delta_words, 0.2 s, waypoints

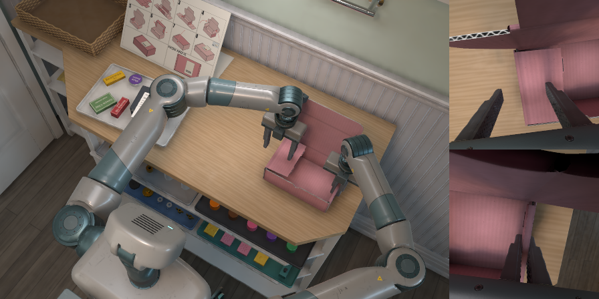R 393 1334 664, 1 100 -1, 85 -1 -53, 9. L 203 1272 780, 0 100 0, 85 0 -53, 77. Base. Camera 2224, 2 85 52, 100 -2 0

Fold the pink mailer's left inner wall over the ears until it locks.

R right 1 down 10 near 1 tipnear 1 close 4 L right 6 down 19 near 3 tipaway 0 close 17 B500500500
